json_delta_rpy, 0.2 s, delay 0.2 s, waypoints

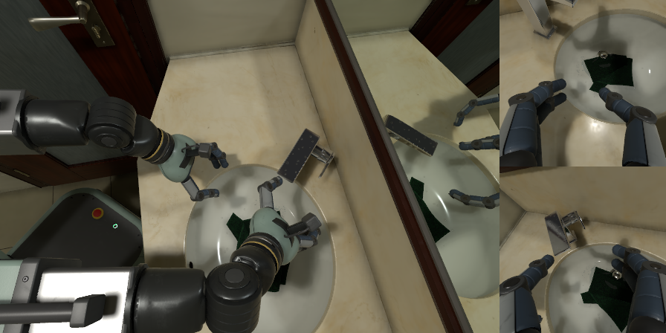R 497 -590 952, 74 -6 -67, -31 -91 -26, 87, tips 0 -52 146, 12 51 147, -12 52 147. L 475 -422 889, 26 -53 -81, -91 -43 -1, 48, tips 0 33 146, 12 -32 147, -12 -32 147. Camera 346 -554 1451, 32 14 -94, 54 -84 6

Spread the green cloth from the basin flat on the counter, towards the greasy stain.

{"right": {"position": {"x": -35.4, "y": -2.6, "z": -9.9}, "rotation": {"roll": -3.7, "pitch": -1.8, "yaw": 12.1}, "grip": 0.63, "thumb": {"thumb_x": 0.0, "thumb_y": 4.0, "thumb_z": 0.0}, "index": {"index_x": 0.0, "index_y": -8.0, "index_z": 0.0}, "middle": {"middle_x": 0.0, "middle_y": -8.0, "middle_z": 0.0}}, "left": {"position": {"x": -15.5, "y": -19.9, "z": -22.2}, "rotation": {"roll": 1.5, "pitch": 0.7, "yaw": -2.5}, "grip": 0.39, "thumb": {"thumb_x": 0.0, "thumb_y": -0.3, "thumb_z": 0.2}, "index": {"index_x": 0.0, "index_y": -0.2, "index_z": -0.3}, "middle": {"middle_x": 0.0, "middle_y": -0.2, "middle_z": -0.3}}}
